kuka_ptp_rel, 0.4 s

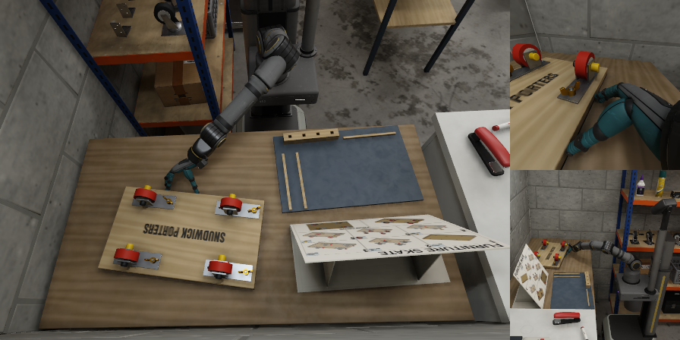R joints -12 54 -56 83 27 18 81, 604 -314 18, 65 -9 -75, -17 -98 -4, 81, tips 16 -12 103, 20 88 105, 6 89 105. Torso joints 411. Base. Camera 973 -34 890, -44 -4 -90, 1 100 -5

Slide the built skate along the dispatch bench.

PTP_REL {A1 1.85, A2 1.57, A3 1.03, A4 -3.55, A5 0.33, A6 0.63, A7 0.00}
GRIP(72.7)
SET_thumb({thumb_x -1.6, thumb_y 0.2, thumb_z 0.0})
